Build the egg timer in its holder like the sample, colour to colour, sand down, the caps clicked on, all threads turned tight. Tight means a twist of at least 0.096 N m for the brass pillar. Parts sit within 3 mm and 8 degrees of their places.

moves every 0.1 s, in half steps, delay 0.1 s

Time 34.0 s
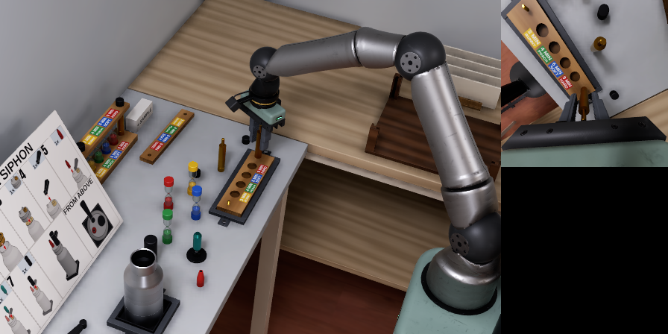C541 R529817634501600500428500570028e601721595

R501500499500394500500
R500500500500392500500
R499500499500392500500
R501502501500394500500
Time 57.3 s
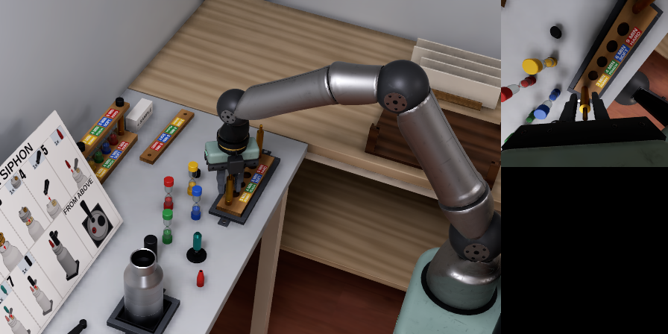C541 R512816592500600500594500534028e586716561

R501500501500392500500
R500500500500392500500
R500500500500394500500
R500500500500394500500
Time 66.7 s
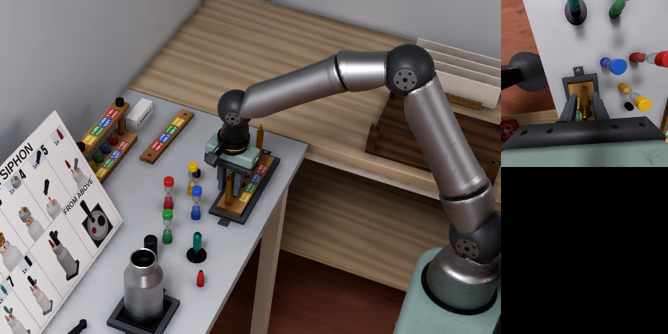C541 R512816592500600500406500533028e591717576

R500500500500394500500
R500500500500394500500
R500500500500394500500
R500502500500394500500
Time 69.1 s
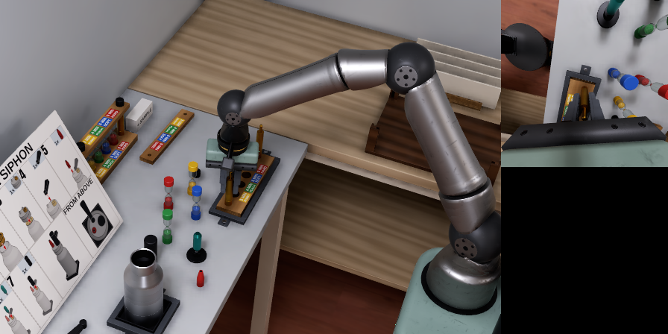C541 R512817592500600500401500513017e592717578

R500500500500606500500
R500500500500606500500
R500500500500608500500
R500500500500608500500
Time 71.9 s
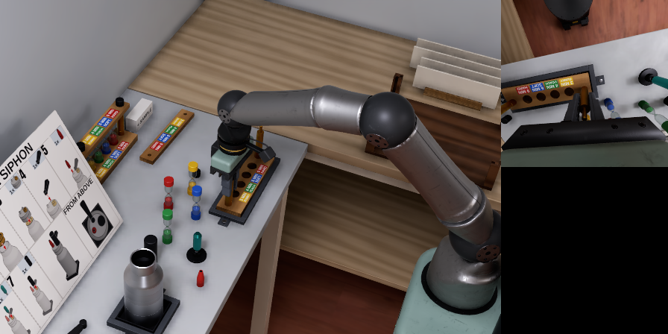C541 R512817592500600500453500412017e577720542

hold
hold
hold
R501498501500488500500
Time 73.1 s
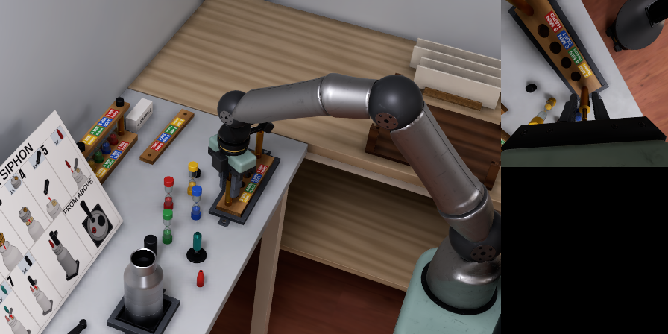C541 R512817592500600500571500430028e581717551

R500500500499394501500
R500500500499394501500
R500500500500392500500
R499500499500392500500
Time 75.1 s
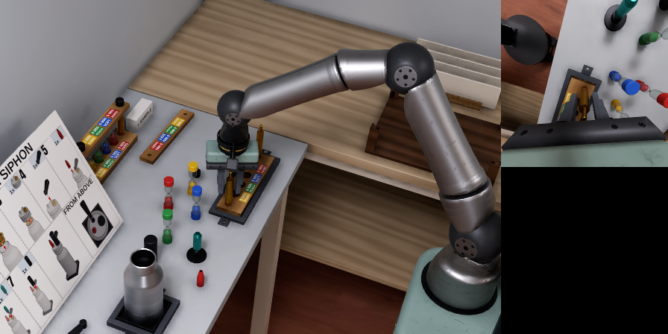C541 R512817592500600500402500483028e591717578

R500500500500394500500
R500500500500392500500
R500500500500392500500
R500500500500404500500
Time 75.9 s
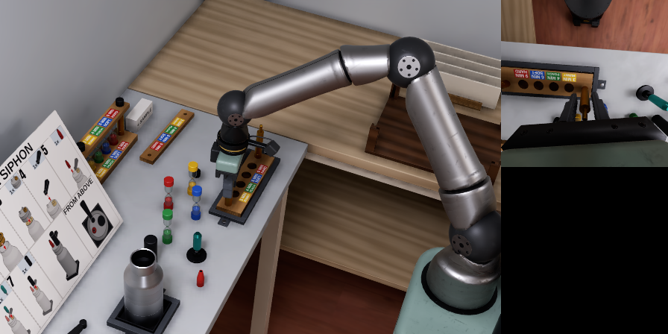C541 R512817592500600500479500402028e594721588

R500498500500500500473
hold
hold
hold
R500500500500512500500
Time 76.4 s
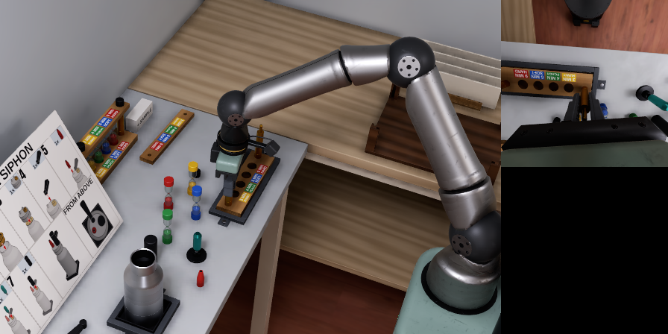C541 R512817592500600500479500402017e594721588

R500500500500552500500
R500500500500590500500
R500500500500606500500
R500500500500610500500
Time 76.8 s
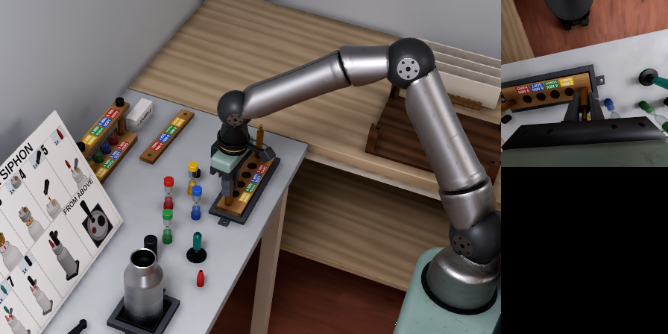C541 R512817592500600500445500417017e593719585

R500500500500610500500
R500500500500608500500
R500500500500608500500
R500500500500610500500
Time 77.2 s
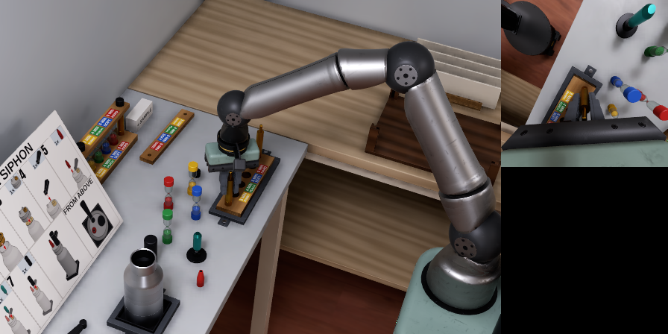C541 R512817592500600500401500485017e591717579

R500500500500610500500
R500500500500608500500
R501500501500608500500
R501500501500610500500
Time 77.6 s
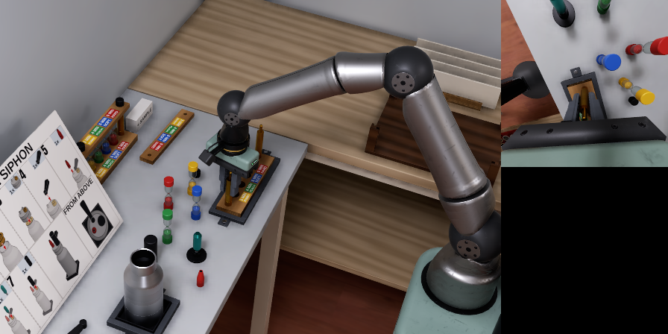C541 R512817592500600500423500564017e590716573

R500500500500610500500
R500500500500608500500
R500500500500608500500
R500500500500610500500
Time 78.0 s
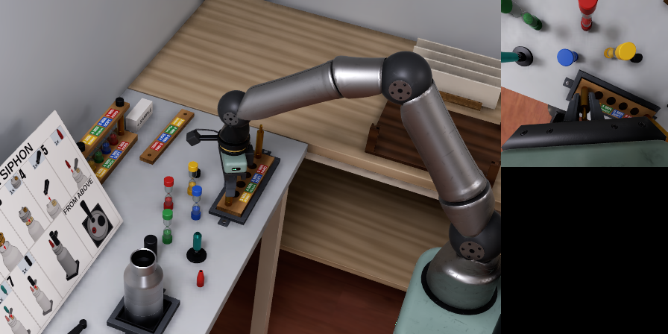C541 R512817592500600500495500600017e588716567

R500500500500610500500
R500500500500608500500
R500500500500608500500
R500500500500610500500
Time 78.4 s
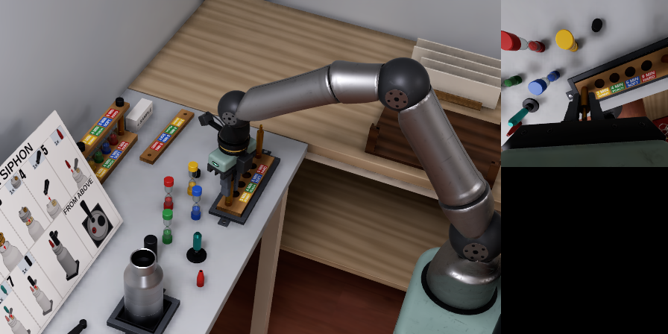C541 R512817592500600500571500570017e586716562

R500500500500610500500
R500500500500608500500
R500502500500608500500
R500502500500610500500
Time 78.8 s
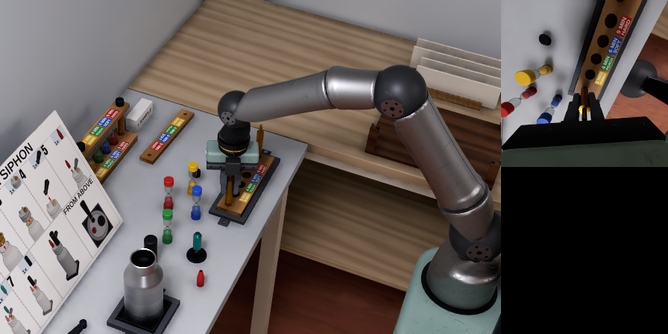C541 R512817592500600500600500495017e584716556

R500502500500610500500
R500502500500608500500
R500502500500610500500
R500502500500610500500
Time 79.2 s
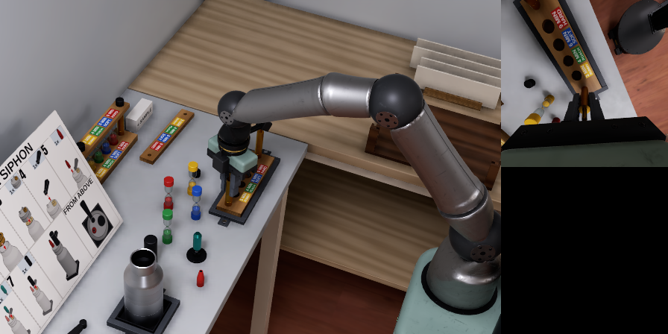C541 R512817592500600500563500423017e581717551

R500502500500610500500
R501502501500606500500
R500502500500586500500
R500502500499562499500
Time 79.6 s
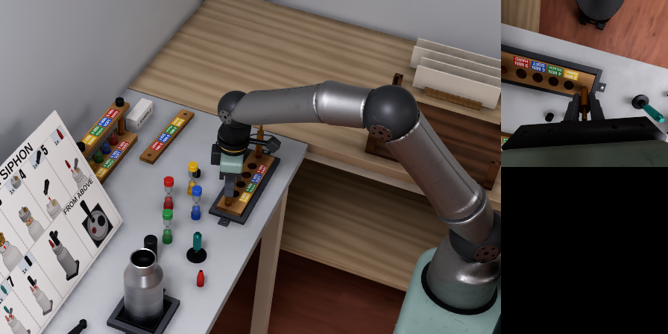C541 R512817592500600500486500401017e579719545

R500500500499540499500
R501500501500524500500
hold
hold
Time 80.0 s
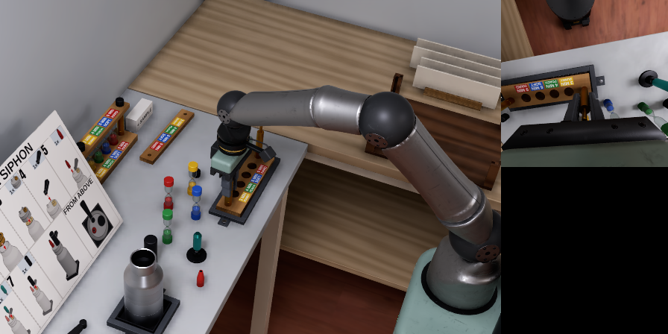C541 R512817592500600500454500411017e577721542

R500500500500502500523
hold
hold
hold
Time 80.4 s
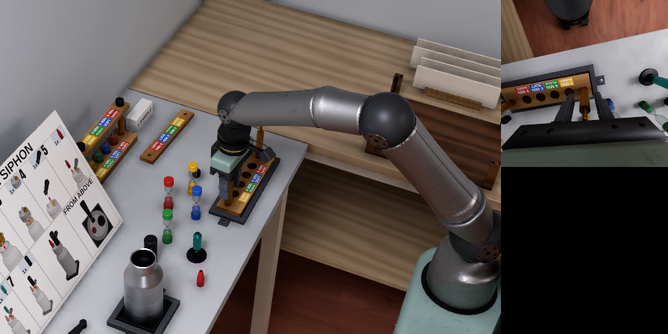C541 R512817592500600500453500412040e577721542

hold
R500490500500488500500
R500472500500468503500
R499452501502446506500
R496440498504430507500
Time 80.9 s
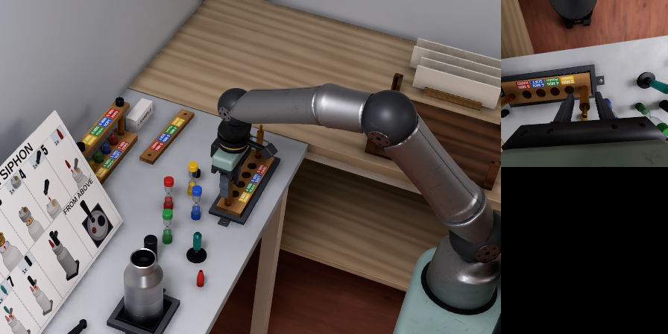C541 R512814592499600500463500407040e579719543

R492442494505420509500
R488456489505418509500
R483470483507418507500
R479480479509418508500
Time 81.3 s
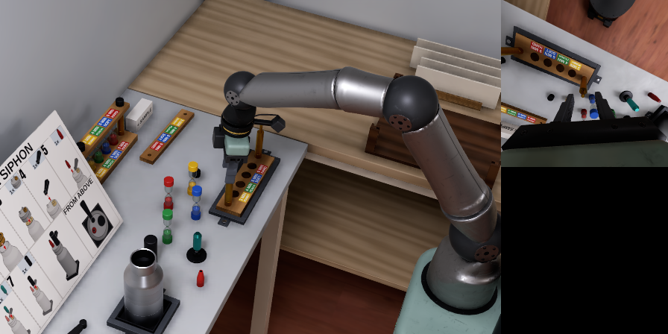C541 R510802590492600501521503402040e587713546

R475484474511418509500
R475490474512418508500
R473494473512418508500
R472496471515420508500
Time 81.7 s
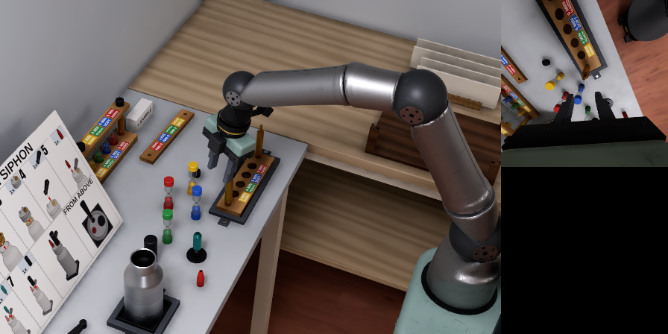C541 R505799585485599502574513434040e591711548

R471498470517420507500
R469500468517420507500
R471502470519420507500
R471502470522420507500
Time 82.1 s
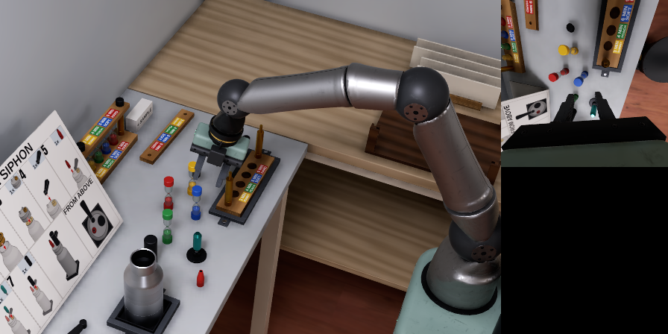C541 R498798579478598503597522491040e592711549

R469504468522420507500
R469504471522420507500
R471504470525422507500
R471506470527422506500
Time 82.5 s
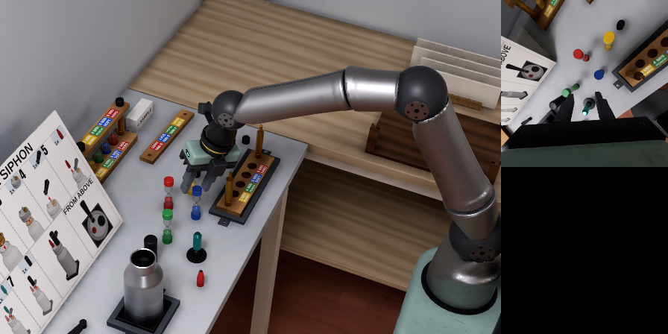C541 R491799572471596504582523552040e591711550

R469510471528422505500
R469512474529424506500
R476516482524438506500
R485520492517460504500
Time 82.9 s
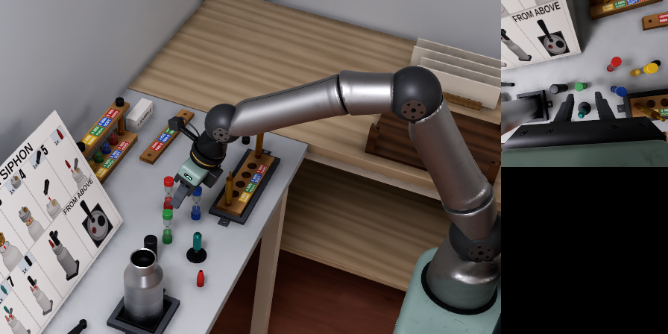C541 R485801566464593505537509592040e589712551

R489518499510476502500
R493512498506486500500
R497508500503492500500
R497504500503496500500
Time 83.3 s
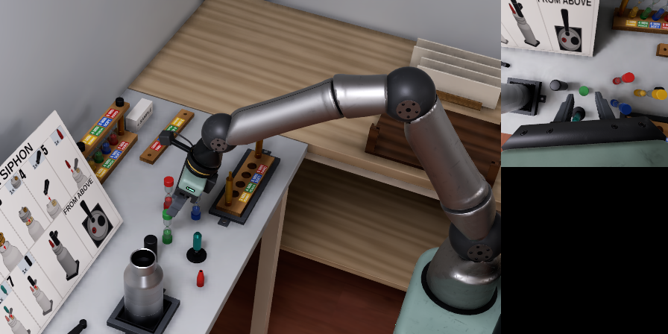C541 R482805565462592505515501599040e587714553

hold
R500500500
hold
hold
R500504500
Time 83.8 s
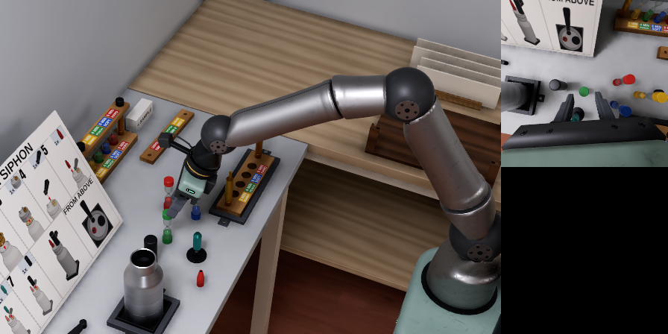C541 R482805565461592506513500599040e586714552

R493518501
R484534500
R483538502
R489530502
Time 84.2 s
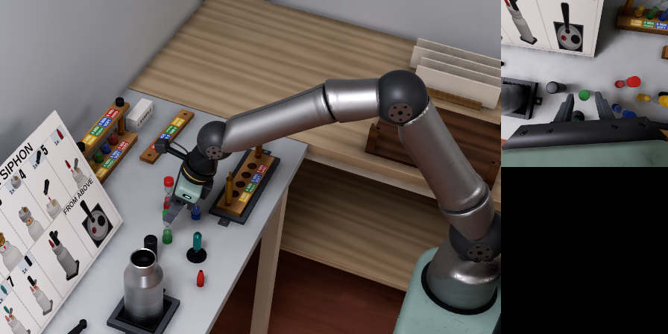C541 R479810565462592506513500599040e584716553

R491518502
R494510500
hold
R500500500
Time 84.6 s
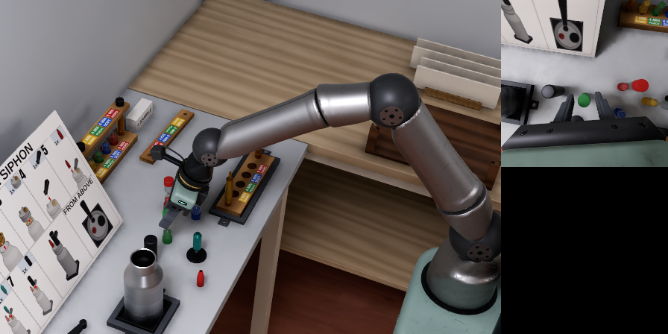C541 R478814565461592506513500599040e581718553

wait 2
R507482499
R514464498
R517462498
R513472499
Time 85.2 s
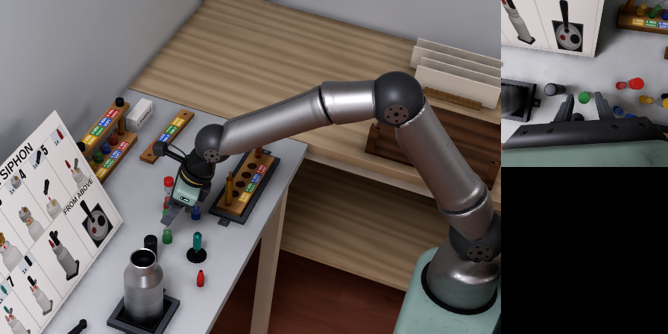C541 R479810565461592506513500599040e583716553

R509482498
R504488499
R503494500
hold
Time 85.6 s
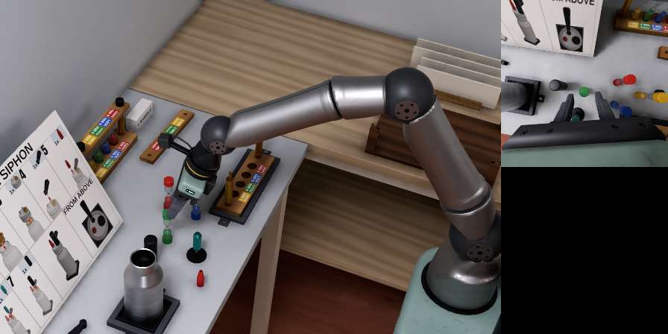C541 R482805565461592506513500599040e586714552

hold
hold
R507480499
R511464498
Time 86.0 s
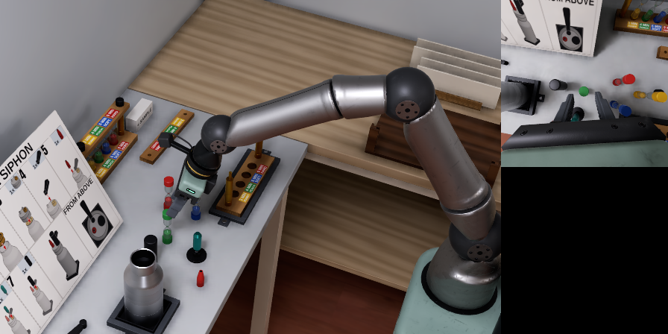C541 R482805565462592506513500599040e587714553

R504484499
R493518501
R490526501
R496516501
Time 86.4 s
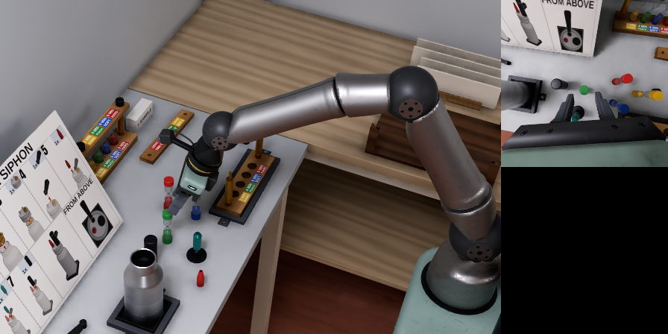C541 R482804565462592506513500599040e588713552

hold
R500504500
hold
hold
hold
